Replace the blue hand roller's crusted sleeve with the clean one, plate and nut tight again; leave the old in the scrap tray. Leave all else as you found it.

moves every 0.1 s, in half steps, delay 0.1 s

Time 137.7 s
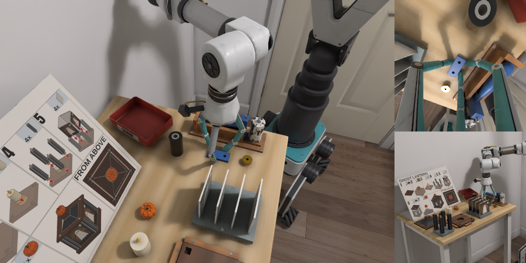C550 R512647356500600500531500595035t500471699i517511698m482511698e477574440

hold
Rt500499500
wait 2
R503480501
R503458501t500497500i504502500m495502500
R503426501498504501500t500495501i509505501m491504501
R505404502494510501500t500497501i509505501m491504501
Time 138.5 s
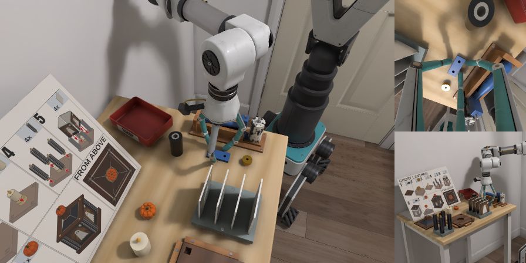C550 R512644356500600500531500595038t500469699i519512698m481512698e477573441

R511386506487522501500t500500501m494503501e489446520
R524380513481532502500i503501501
R554396526475538503500t500501500
R584424539472542502500
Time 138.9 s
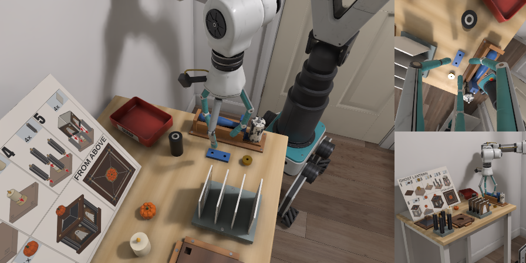C550 R513626356499600494541506591053t500466700i528517699m472516699e476565443

R605460547471544500500
R610484549472544497500
R600498545473540495500
R580502536477532493500
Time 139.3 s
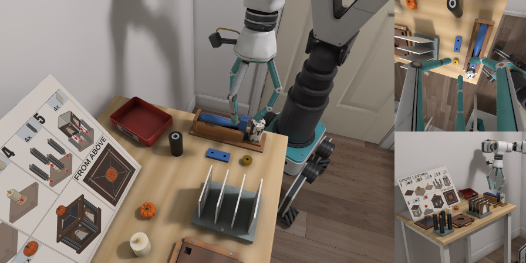C550 R528617362494597477562521576053t500467700i529517700m472516699e474562447

R550502523486522493500
hold
R510498502
R504498500500500500500
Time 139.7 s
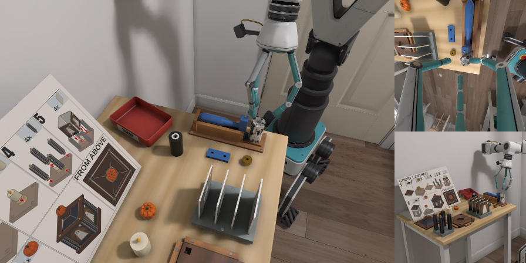C550 R538617366493595468573526563053t500467700i529517700m472516699e474564447

hold
hold
R501518502
R499538503
R500560504
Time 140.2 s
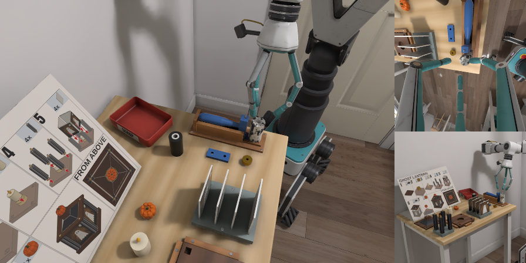C550 R538618366493595468573527562053t500467700i529517700m472516699e474564447

R501568502e499540512
R503562501
R503550501
R503530501
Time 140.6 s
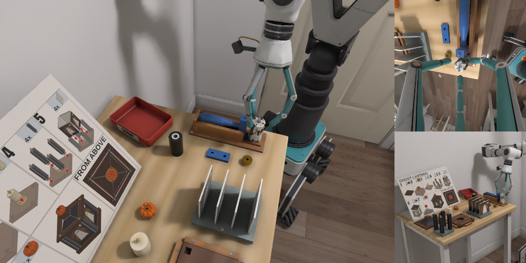C550 R538629366493595469573526563053t500467700i529517700m472516699e474571448

hold
hold
Rt500504500i497498500m502499500
Rt500506500i495497500m504498500
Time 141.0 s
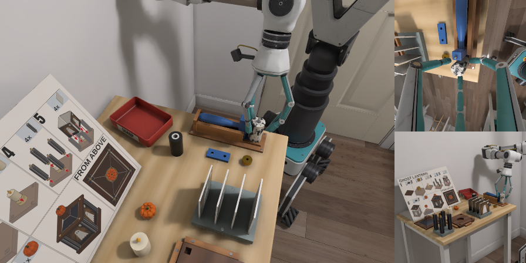C550 R538633366493595468573526563053t500467700i528517700m472516699e474573448

Rt500506500
Rt500506500i495497500m504498500
Rt500506500i495497500m504498500
Rt500506500i495497500m504498500
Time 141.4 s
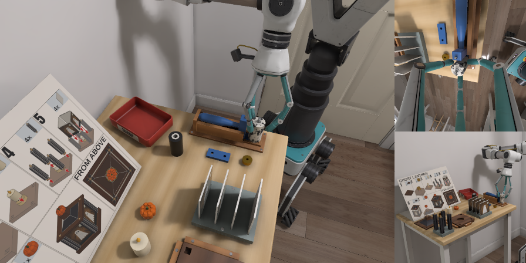C550 R538633366493595468573526563039t500475700i522513700m476514699e474573448

Rt500506500i495497500m504498501
Rt500500499i499499499m504498500
Rt500503499i497498499m502498499
Rt500508497i492495497m507496497
Rt500507498i493496498m504497498
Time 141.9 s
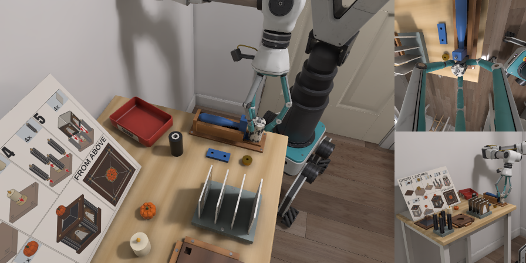C550 R538633366493595468573526563033t500478700i520511700m479512700e474573448

Rt500506499
hold
Rt500504499
hold
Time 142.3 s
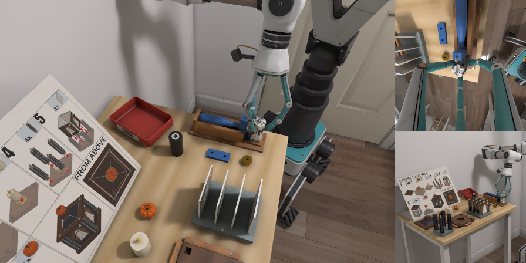C550 R538633366493595468573526563032t500479700i519511699m479513699e474573448

hold
R502494499504500500500
R502488499509500500500
R503476497508500498500
R504464498
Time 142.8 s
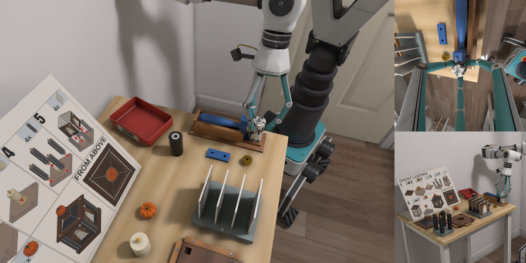C550 R537632366493596471573524563032t500479699i519511699m479512699e474573447

R504448500502500499500
R503434501
R503424501t500505499m506496498
R503422501t500506499i493496498m507496498
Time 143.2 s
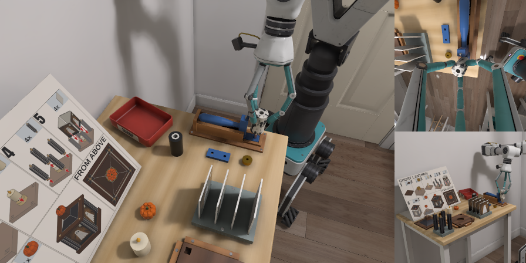C550 R538623366494596472574523564032t500479699i519511699m479512699e475567446

R504424500i493495498
R503432501m507496498
R503454501i492495498
hold
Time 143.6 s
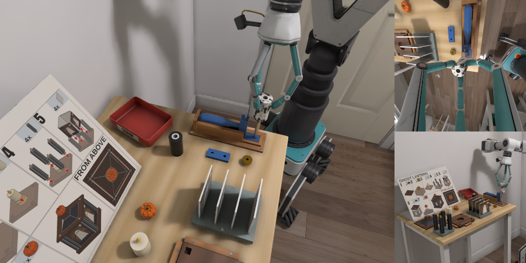C550 R538611366494596472574523564032t500480700i519511699m480513699e475560445

hold
R502496499
hold
hold
R478498505500506500500
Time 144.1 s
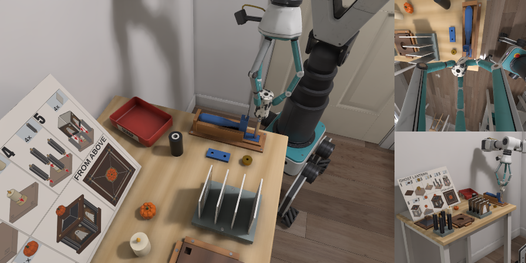C550 R538609366494596473574523564032t500480700i519511700m480513699e475558445

R448498511500510500500
R412498518502516499500
R388496525502518499500e474506593
R367496528503522501500e475504604
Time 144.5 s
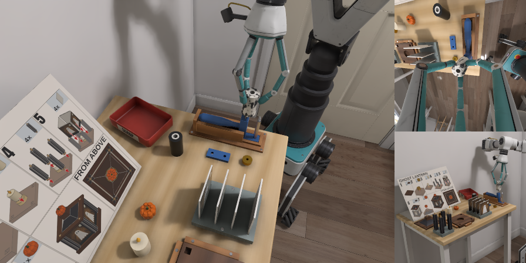C550 R527609368492596473578522559032t500480700i519511700m480513699e473559451

R354498532501524502500
R348498532501524502500
R348498532501526502500
R348496532501526502500
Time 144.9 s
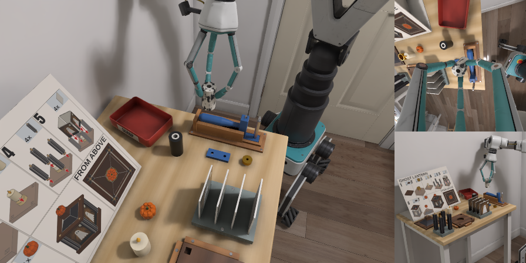C550 R502610374489596475585522548032t500480700i519511700m480513699e469560469

R348498532501526502500
R347504530499526503500e500506568
R353516530499526503500
R376552526499526503500
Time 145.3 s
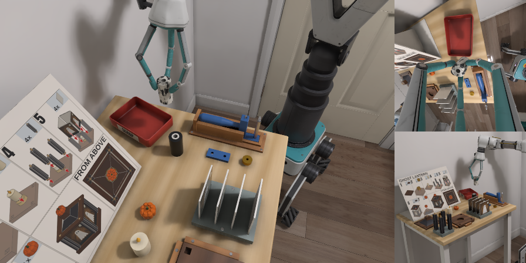C550 R475610379485596478591522534032t500480700i519511700m480513699e469562482

R406586521499526503500
R449608512499524503500
R478604505499522503500
R498584501499520503500
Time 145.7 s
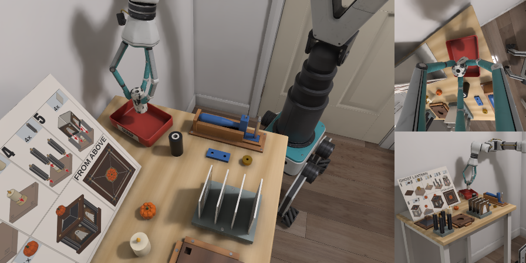C550 R459625383482596480595522520032t500480700i519511700m480513699e469567488

R504562500499516503500
R504536500
R504516500498506501500
hold
